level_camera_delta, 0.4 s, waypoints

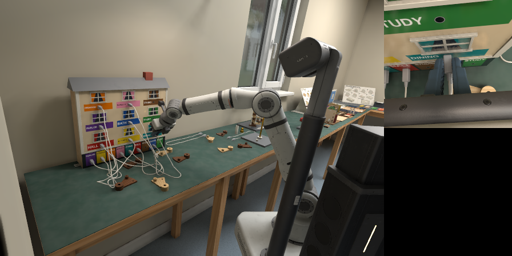R -156 384 990, -45 74 50, 74 0 67, 11. Base. Camera 1246, 3 32 95, 100 -9 0

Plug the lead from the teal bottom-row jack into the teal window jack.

R500499500500500500514 B500500500
